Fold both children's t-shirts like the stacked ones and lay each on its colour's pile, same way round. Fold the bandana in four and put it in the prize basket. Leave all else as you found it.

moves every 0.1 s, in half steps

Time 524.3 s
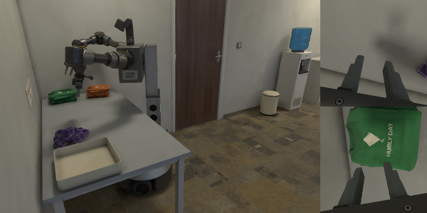C521 R282607748461591484570541559033e355528798 L347619627473595514528522407033e379540559

L500500498
R502498496
hold
R500500498
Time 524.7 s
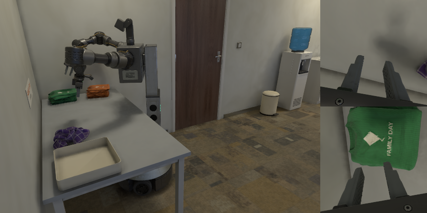C521 R282607748461591484570540559033e354528798 L347619626473595515528522407033e379540559

hold
hold
hold
B497500500
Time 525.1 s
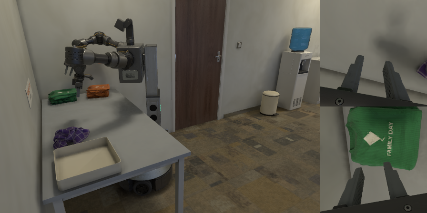C521 R282607747461591484570540559033e354528798 L347619626473595515528522407033e379540559

B488500500
B476500500
B463500501
R512490500 B452500501
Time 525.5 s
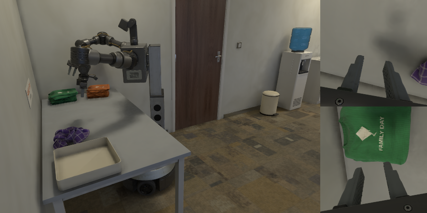C521 R292607747461591484570540559033e363528798 L358620626473595514529522407033e388540559

B442500501
B436500501
B434500501
B433500501
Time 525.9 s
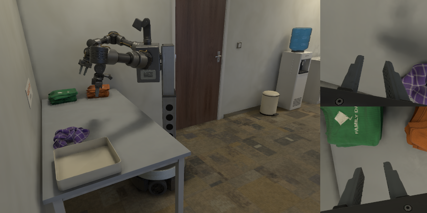C521 R319607746461591484570540559033e388528797 L385619626473595514529522407033e413540559

B436500501
B441500502
B447500502
B457500501
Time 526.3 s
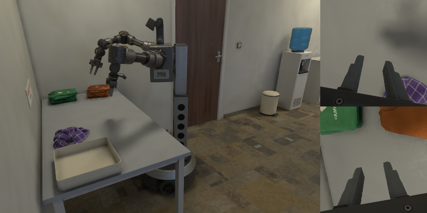C521 R343606746461591484569541559033e412528797 L410619625472595514529522407033e439540558

B470500501
B483500500
B494500502
B500500506
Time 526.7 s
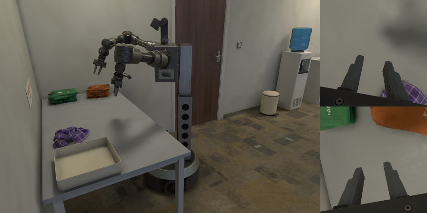C521 R349607745461591483569541560033e421528797 L416619625472595514529522407033e448540558

B501500514
B500500523
R504496496 B500500531
B500500539
